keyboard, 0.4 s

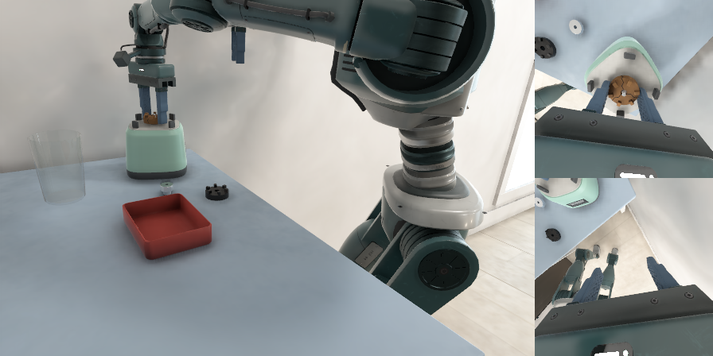R -74 64 1011, 0 100 0, -21 0 98, 77. L -256 194 859, 0 100 0, -79 0 61, 48. Base. Camera 330, 2 37 93, 100 -4 0

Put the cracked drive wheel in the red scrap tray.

L> r20 s1 x9
